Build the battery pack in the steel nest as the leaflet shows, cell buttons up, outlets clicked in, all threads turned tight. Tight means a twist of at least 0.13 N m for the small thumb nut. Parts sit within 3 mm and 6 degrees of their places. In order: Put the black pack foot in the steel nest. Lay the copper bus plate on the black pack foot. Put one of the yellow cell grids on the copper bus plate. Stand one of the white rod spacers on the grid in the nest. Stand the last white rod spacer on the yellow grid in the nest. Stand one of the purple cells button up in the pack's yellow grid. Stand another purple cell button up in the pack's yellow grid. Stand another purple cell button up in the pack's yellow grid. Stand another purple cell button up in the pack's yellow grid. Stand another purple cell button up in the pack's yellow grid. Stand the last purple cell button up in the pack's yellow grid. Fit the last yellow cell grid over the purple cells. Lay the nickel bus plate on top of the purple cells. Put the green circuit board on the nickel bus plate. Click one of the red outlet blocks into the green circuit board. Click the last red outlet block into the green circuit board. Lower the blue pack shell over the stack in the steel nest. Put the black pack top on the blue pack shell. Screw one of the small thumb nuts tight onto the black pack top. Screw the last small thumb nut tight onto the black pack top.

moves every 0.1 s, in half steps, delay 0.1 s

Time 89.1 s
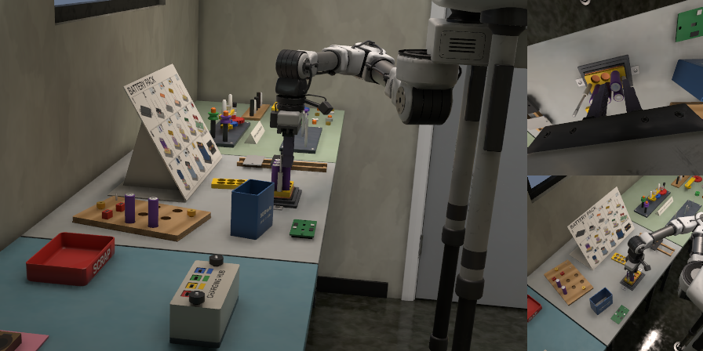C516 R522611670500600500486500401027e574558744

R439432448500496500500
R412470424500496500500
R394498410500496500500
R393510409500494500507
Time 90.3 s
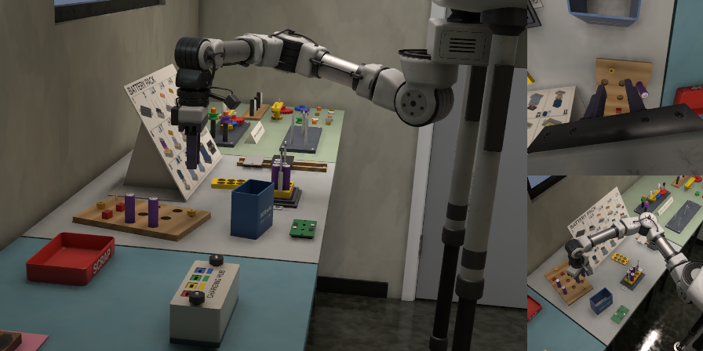C516 R467604624501600500495500400034e517551699

R438528450499496502500
R457524467
R474520481
R487516491
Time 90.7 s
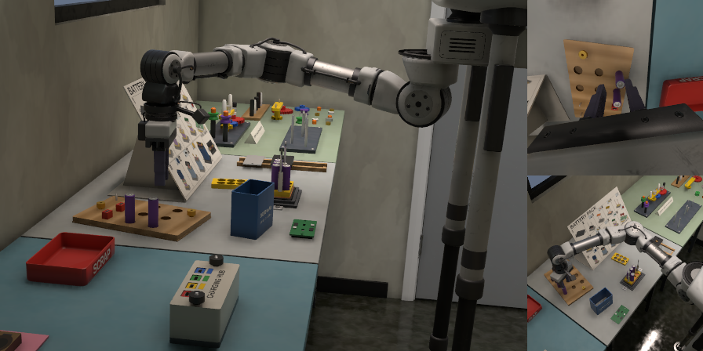C516 R454610613501600500498500400034e510554684

R495510497
hold
hold
hold
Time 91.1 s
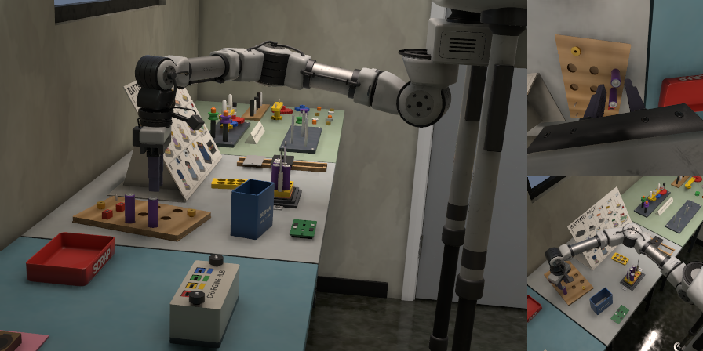C516 R452612612500600500498500400034e509556682

hold
R498518499
R496536500
R497544501
R500536500
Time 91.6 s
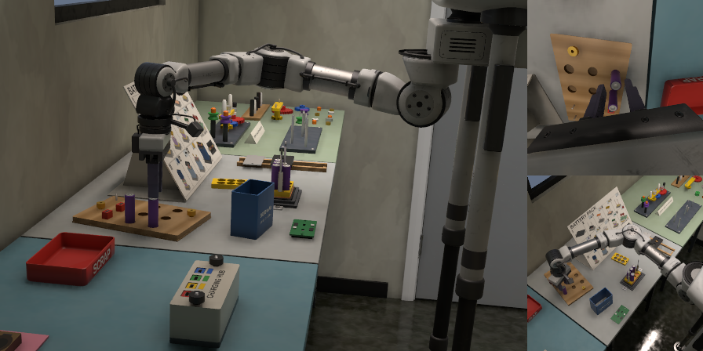C516 R451616612500600500498500400034e509557682

R500520500
R500508500
hold
R500500500500500500477
